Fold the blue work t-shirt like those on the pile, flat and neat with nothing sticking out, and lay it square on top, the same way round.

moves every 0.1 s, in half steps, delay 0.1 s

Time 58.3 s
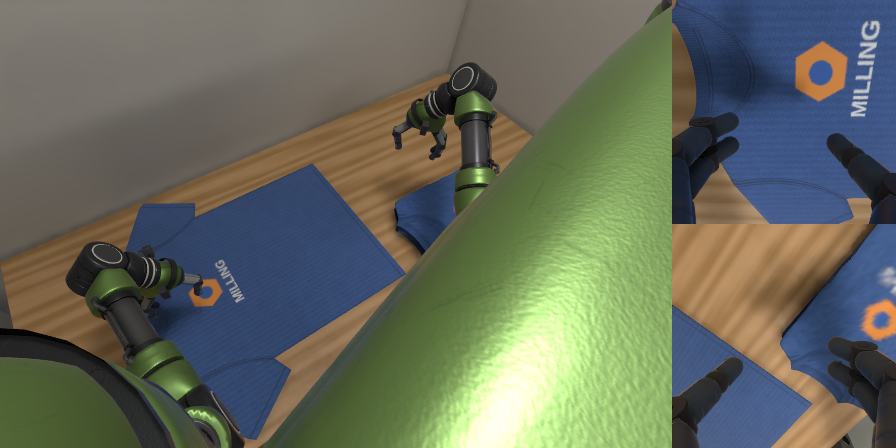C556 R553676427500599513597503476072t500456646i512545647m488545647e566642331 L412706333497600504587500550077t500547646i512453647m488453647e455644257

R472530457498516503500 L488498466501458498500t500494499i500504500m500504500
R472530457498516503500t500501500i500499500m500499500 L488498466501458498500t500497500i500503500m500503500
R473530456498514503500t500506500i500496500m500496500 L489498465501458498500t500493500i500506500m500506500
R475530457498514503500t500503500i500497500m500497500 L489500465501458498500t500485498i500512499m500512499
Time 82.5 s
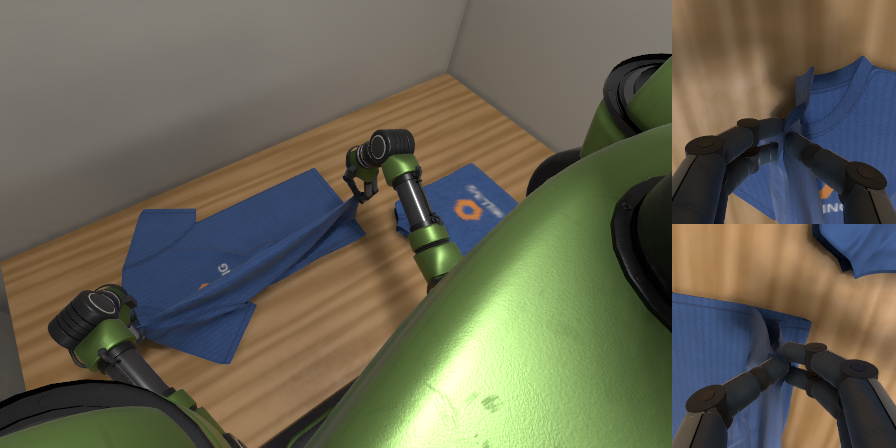C556 R518701407500600500574500433000t500495642i512506644m488506644e559661316 L392710318500600500461500592000t500507642i512491645m488492644e464662245

R526536472500502500500
R523536472
R520530475500502500500
R515526479
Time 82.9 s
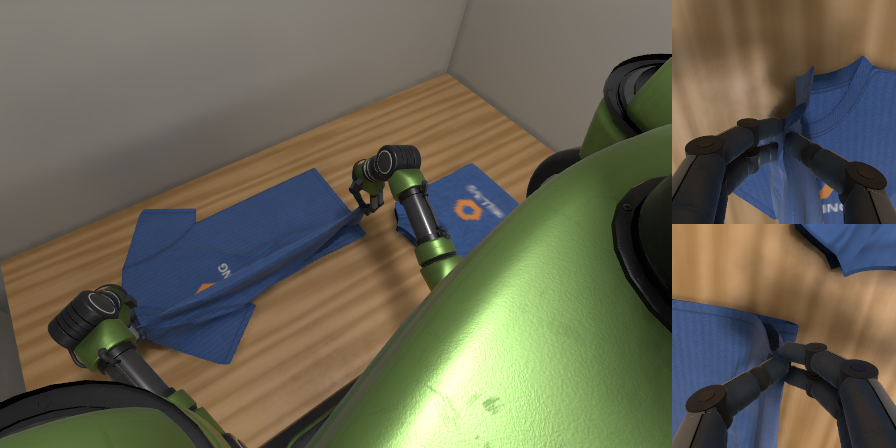C556 R522708403500600500573500432000t500495642i512506644m488506644e561662310 L392710318500600500461500592000t500507642i512491645m488492644e464662245

R511516485
hold
hold
hold
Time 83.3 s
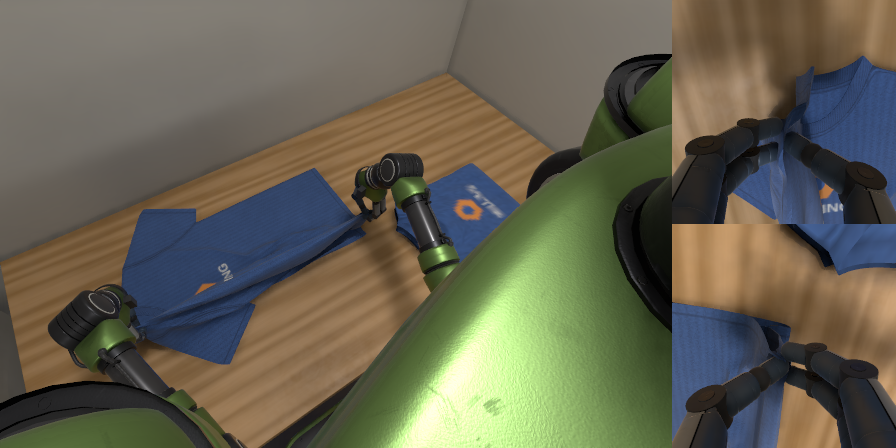C556 R523710401500600500573500431000t500495642i512506644m488506644e563663306 L392710318500600500461500592000t500507642i512491645m488492644e464662245

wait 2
R498504506
R492512514498500499500
R486520522497500498500
R481526526
R480530527496502495500
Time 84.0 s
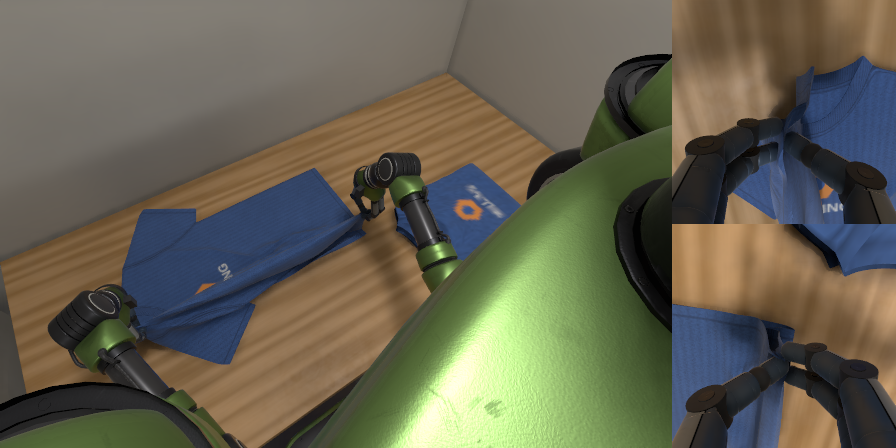C556 R522712403500600499573499431000t500495642i512506644m488506644e562662309 L392710318500600500461500592000t500507642i512491645m488492644e464662245

R479532529496502495500
R480534527496500495500
R481534526495500496500
R481534523
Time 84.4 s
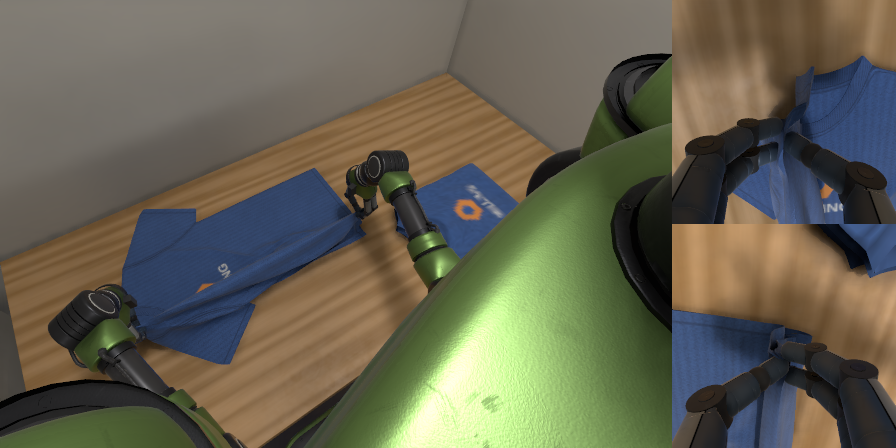C556 R519718407503600496572495431000t500495642i512506644m488506644e559661316 L392710318500600500461500592000t500507642i512491645m488492644e464662245

R482534521497500498500
R483532520497500498500
R485528517495500496500
R489524512
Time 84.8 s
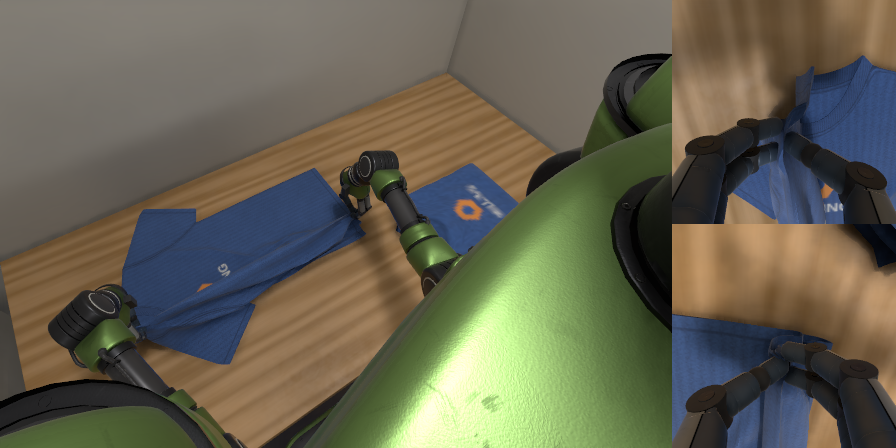C556 R515724411505600494572492431000t500495642i512506644m488506644e556660322 L392710318500600500461500592000t500507642i512491645m488492644e464662245

R491520509497500498500
R495514504
hold
hold
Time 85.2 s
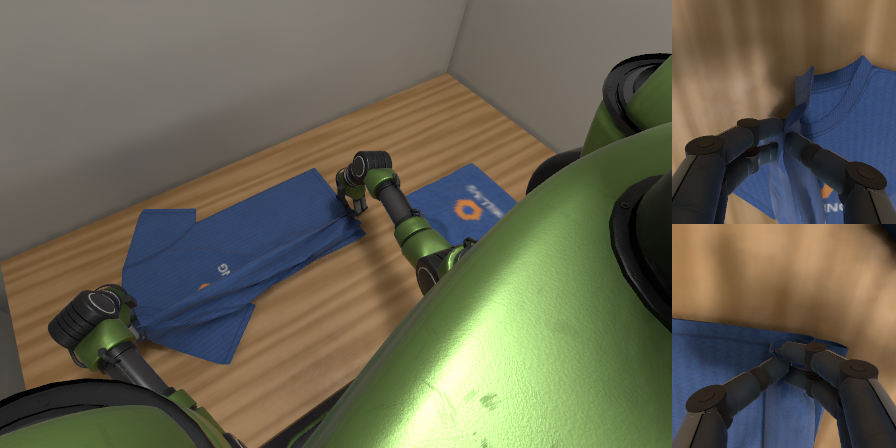C556 R514728413506599492572490432000t500495642i512506644m488506644e554658326 L392710318500600500461500592000t500507642i512491645m488492644e464662245

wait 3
Rm500482491
Rt500517490i500485493m500485493
Rt500505498i500496498m500496498
Rt500492503i500506502m500506502
Rt500489503i500509502m500509502
Rt500487504i500509502m500510502
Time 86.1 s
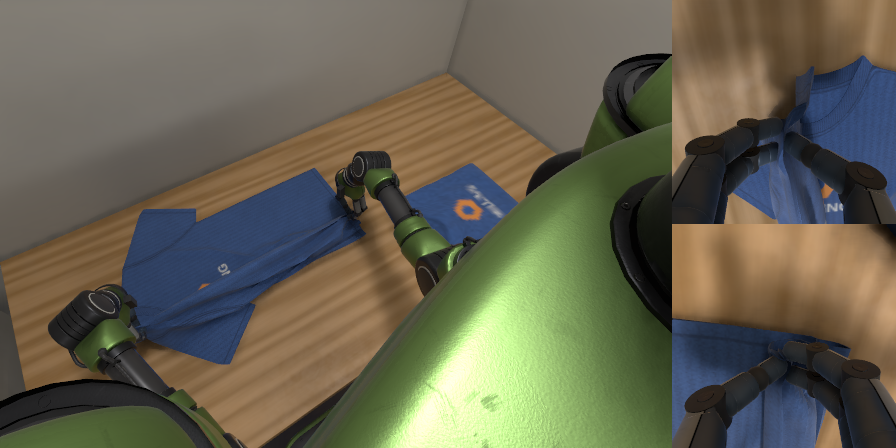C556 R513728413506599492572490432000t500492643i512509645m488508645e554658326 L392710318500600500461500592000t500507642i512491645m488492644e464662245

Rt500493502i500505501m500506501
Rt500498500m500502500
Rt500499500i500502500m500501500
Rt500497500i500504500m500503500
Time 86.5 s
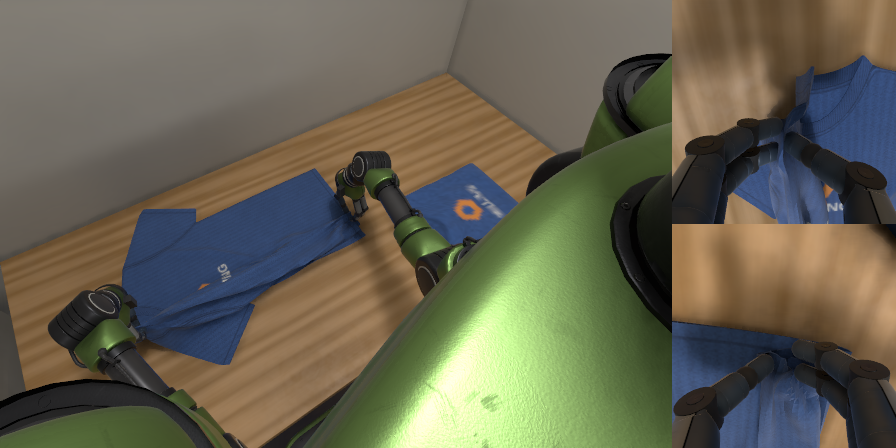C556 R513728413506599492572490432016t500483646i512515647m488516646e554658326 L392710318500600500461500592000t500507642i512491645m488492644e464662245

R501496498t500498500i500502500m500502500
R501494498t500494500i500506500m500507500
R501492498t500499500i500501500m500502500
R501488498502500501500t500495500i500505500m500505500
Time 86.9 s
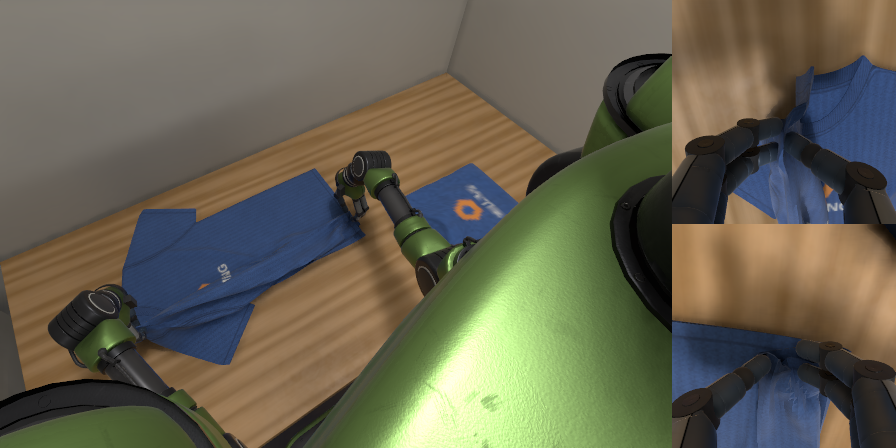C556 R513727413506599492572490432024t500479646i512520647m488520647e554658326 L392710318500600500461500592000t500507642i512491645m488492644e464662245

R504482498t500499500i500501500m500501500
R506476499503500502500t500496500i500504500m500504500
R507470498503500502500t500499500i500501500m500501500
R509470494505500504500t500497500i500503500m500503500
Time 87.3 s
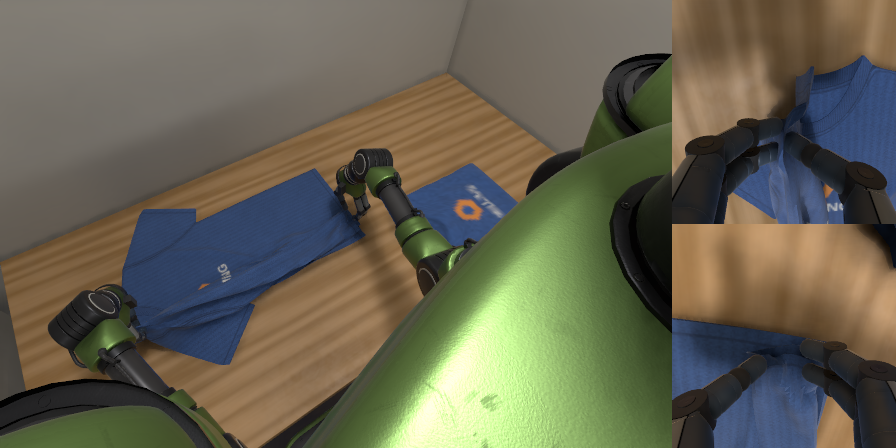C556 R514725414505600493572491431030t500476646i512523647m488523647e555659325 L392710318500600500461500592000t500507642i512491645m488492644e464662245

R511470491505500504500
R514474488504500505500
R515476486505500504500
R519480481505500504500
